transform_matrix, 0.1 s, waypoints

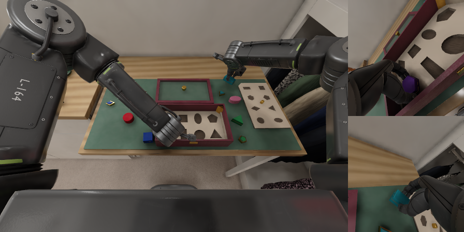R 648 -287 80, 0 0 -100, 68 -73 0, 21, tips 13 23 104, 20 57 105, 5 57 105, -8 33 50, -18 33 45. L 359 24 41, -10 13 -99, -99 1 11, 43, tips 13 -10 105, 20 -66 105, 6 -66 106, -8 -35 47, -19 -36 43. Base. Head 0 57. Camera 125 -1 539, 54 0 -84, 0 -100 0
right matrix: 0.734 0.679 0.002 0.648 0.679 -0.734 0.000 -0.287 0.002 0.002 -1.000 0.080; gripper: 0.021; thumb: 0.013 0.023 0.104; index: 0.020 0.057 0.105; middle: 0.005 0.057 0.105; ring: -0.008 0.033 0.050; little: -0.018 0.033 0.045
left matrix: -0.027 -0.994 -0.103 0.359 -0.991 0.013 0.134 0.024 -0.132 0.105 -0.986 0.041; gripper: 0.043; thumb: 0.013 -0.010 0.105; index: 0.020 -0.066 0.105; middle: 0.006 -0.066 0.106; ring: -0.008 -0.035 0.047; little: -0.019 -0.036 0.043
base: 0.000 0.000 0.000
head: -0.001 1.000

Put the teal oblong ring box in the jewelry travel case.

right matrix: 0.304 0.953 0.003 0.588 0.953 -0.304 0.002 -0.237 0.003 0.002 -1.000 0.110; gripper: 0.008; thumb: 0.014 0.035 0.101; index: 0.019 0.051 0.104; middle: 0.005 0.052 0.103; little: -0.018 0.034 0.044
left matrix: -0.027 -0.994 -0.102 0.359 -0.991 0.013 0.134 0.024 -0.132 0.104 -0.986 0.071; gripper: 0.049; thumb: 0.013 -0.009 0.105; index: 0.020 -0.070 0.105; middle: 0.006 -0.070 0.106; ring: -0.008 -0.033 0.049; little: -0.019 -0.036 0.045
head: 0.003 0.999
